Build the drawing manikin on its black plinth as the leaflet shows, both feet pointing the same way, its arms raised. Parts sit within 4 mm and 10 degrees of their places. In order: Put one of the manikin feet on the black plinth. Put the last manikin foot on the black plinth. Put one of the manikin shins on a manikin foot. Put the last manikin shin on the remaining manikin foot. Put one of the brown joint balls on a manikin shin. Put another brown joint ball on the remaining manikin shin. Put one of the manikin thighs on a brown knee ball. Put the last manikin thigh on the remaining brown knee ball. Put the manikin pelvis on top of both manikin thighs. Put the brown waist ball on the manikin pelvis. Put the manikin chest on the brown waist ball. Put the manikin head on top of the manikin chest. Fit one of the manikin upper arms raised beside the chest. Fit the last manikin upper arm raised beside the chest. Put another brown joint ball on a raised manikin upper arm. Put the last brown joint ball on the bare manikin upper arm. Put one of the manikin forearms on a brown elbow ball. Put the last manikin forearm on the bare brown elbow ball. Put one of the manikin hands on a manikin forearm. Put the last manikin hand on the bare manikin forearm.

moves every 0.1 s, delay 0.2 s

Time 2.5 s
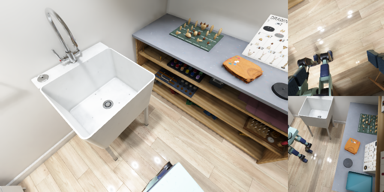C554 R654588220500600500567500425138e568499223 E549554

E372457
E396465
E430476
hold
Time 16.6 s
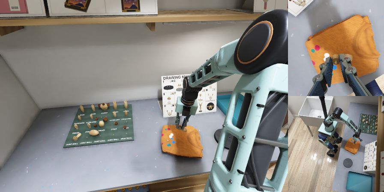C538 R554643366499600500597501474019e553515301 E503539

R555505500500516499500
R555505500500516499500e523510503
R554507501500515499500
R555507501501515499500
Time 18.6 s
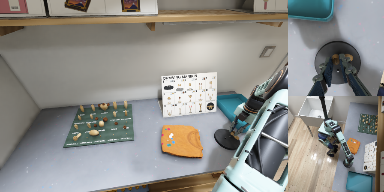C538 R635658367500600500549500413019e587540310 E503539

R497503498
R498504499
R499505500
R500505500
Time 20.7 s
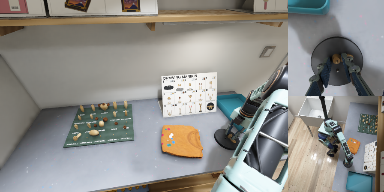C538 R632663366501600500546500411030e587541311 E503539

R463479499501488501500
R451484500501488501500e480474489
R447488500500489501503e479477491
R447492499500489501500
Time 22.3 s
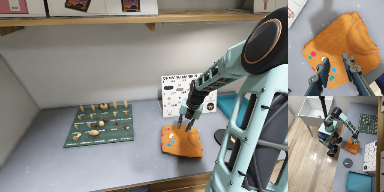C538 R553644364496600505591505459033e553513298 E503539

R446497500501487501500e488500502
R446497500501488501500
R446498500501488501500
R445499500501488501500
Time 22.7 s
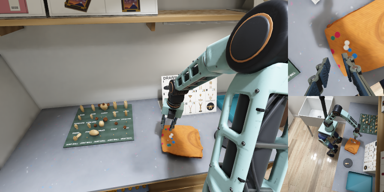C538 R529643364495600505597506477033e546512298 E503539

R445500500502488501500
R446501499502487500500
R446501499502487500500
R445501500502488501500
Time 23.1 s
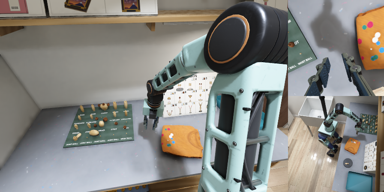C538 R505642364493600506600507495033e538513301 E503539

R445503500502488501500
R445503500502487501500
R446504499502488501500
R446504499502488500500
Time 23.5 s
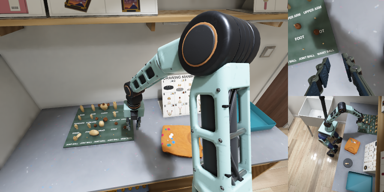C538 R481643363492599507599507514033e528516306 E503539

R446505500502488500500e476516515
R446506500502488501500
R446506500502488501500
R446506499502488500500
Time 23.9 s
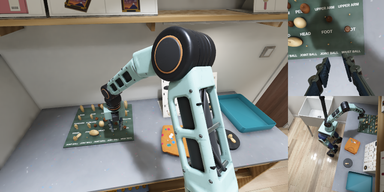C538 R458645363491599508595506532033e518522312 E503539

R446506499503488500500
R446506500503488501500
R446506500503488501500
R446507500502489500500
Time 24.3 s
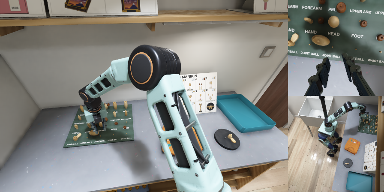C538 R434648362490599509587505549033e504531316 E503539

R446508499502489500500
R447510499503489501500
R451512500503489501500
R465514500502491501500
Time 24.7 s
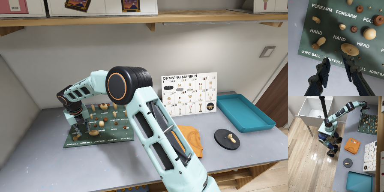C538 R410651362489599509577503563033e489545318 E503539

R480515500502494501500
R492508501
R497502501
hold
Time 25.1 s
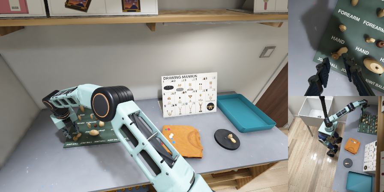C538 R395656361487599510568501573033e478558317 E503539

R500500500500500500500
hold
hold
R500507500500502500500
R500513500500504500500
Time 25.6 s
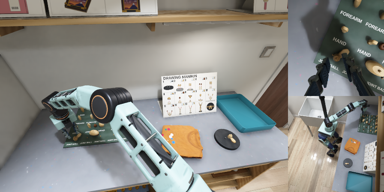C538 R394657362487598511568501573033e478559317 E503539

R500516500500503500500
R499515500
R500512500
R500509500
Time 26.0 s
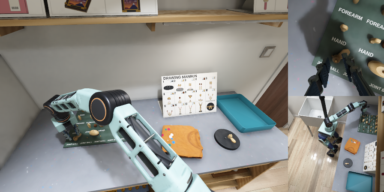C538 R394662362487598512571501571033e477561317 E503539

hold
R500501500
R500500500500500500467
hold
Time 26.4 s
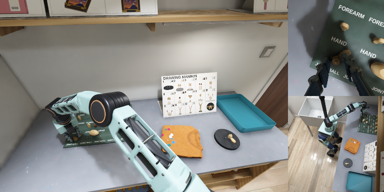C538 R394665362487598512571501571033e476563318 E503539

hold
hold
hold
hold
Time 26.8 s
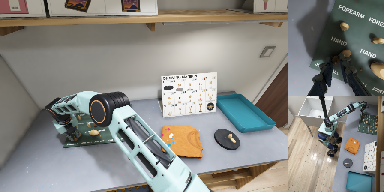C538 R394665362487598512571501571019e476563318 E503539

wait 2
R500488500500502500500e504496502
R502476500499504500500e506488499
R510466500498510500500e509478497
R518465499497515499500
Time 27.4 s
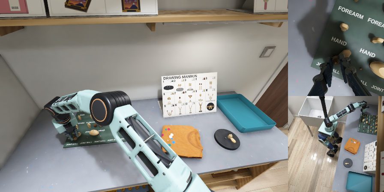C538 R394662361487598512572501569018e477562318 E503539

R532470500497517499500
R543480500497517499500
R551489500497517500500
R554496499497516499500
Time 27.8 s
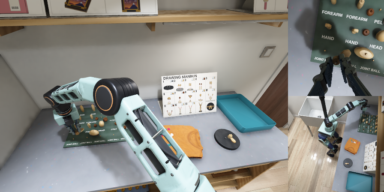C538 R404649362490599511585503552018e483550316 E503539

R556501499497515499500
R554501499497515499500
R555501500498515498500
R554501499498515498500e526481495
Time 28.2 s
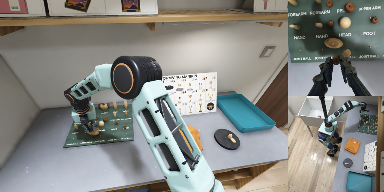C538 R428647361492599510595505530018e496535315 E503539

R554502499498515499500
R555501500498515499500
R554501499498515499500
R555501499498516498500
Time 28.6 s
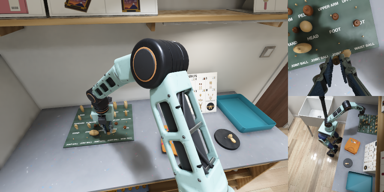C538 R451648361495600509600504508018e508526312 E503539

R554501499498516498500
R554501499499515499500
R554502499499515499500
R555502499499515498500
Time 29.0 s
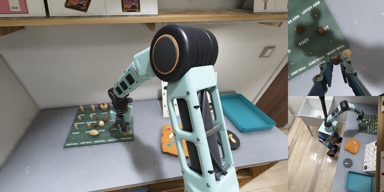C538 R475648361499600507599502484018e518519308 E503539

R554501500499515498500
R554501499499515498500
R554501499499515498500
R554501500500515499500
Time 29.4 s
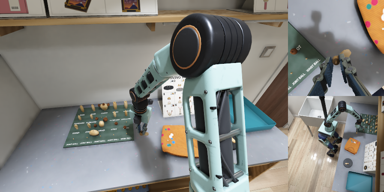C538 R499649361502600506592501462018e526515304 E503539

R554501499500516499500e519497496
R555502498500516498500e519498497
R554501500500515497500
R554501500500515498500
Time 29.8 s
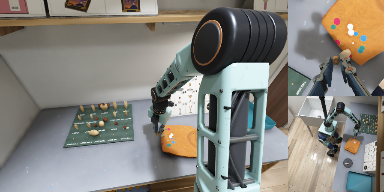C538 R523649361504600505581499441018e533513302 E503539

R553501499500515498500
R554501499500515498500
R554501499500515498500
R554502500501515498500
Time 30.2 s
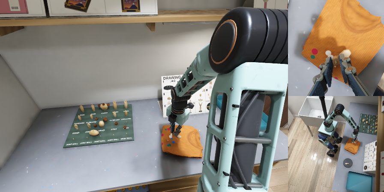C538 R547650361508600503565497424018e541513301 E503539

R555502500501515498500
R554501499501515498500
R555501499501516497500
R555501499501515497500
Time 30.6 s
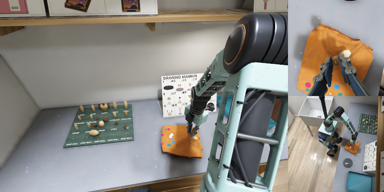C538 R570651361510599502547497412018e548515303 E503539

R554501500501515498500
R553501500502515498500
R554502499502514497500
R553503499501512497500
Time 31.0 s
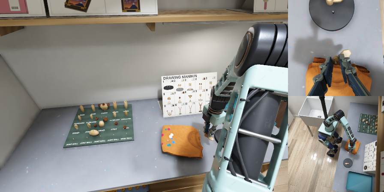C538 R594651361513599500524497403018e555518306 E503539

R554505499501513497500e524515507
R550508500502514498500e524516507
R536511499502511498500
R520512500502507498500
